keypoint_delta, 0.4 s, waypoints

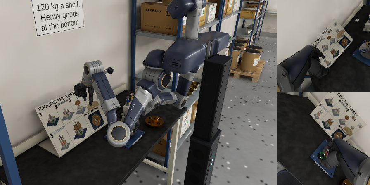R -24 765 1086, -1 100 -1, -95 0 30, 14, tips 15 26 124, 15 65 125, 7 45 63, -10 42 56, -22 41 51. L -245 551 1030, 0 100 0, 64 0 -77, 24, tips 15 -19 125, 15 -74 125, 6 -43 74, -10 -40 66, -21 -39 60. Base. Camera 892, 1 44 90, 100 -2 0

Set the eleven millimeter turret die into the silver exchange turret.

R512467597486500500519500505t501516496i502486496m500500500r500500500l500500500 L500500500503500497498500504t500501500i500500500m500500499r500500500l500500500 B500500500
